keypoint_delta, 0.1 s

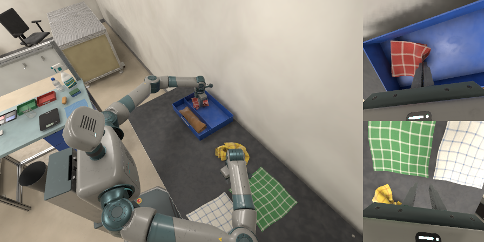R 139 1039 409, 0 100 0, -86 0 -51, 38. L 7 1121 1076, -4 100 8, 40 9 -91, 3. Base. Camera 1150, -10 77 63, 99 13 0

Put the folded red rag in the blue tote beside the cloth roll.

R500500500 L502493495501499495497499504 B500500500
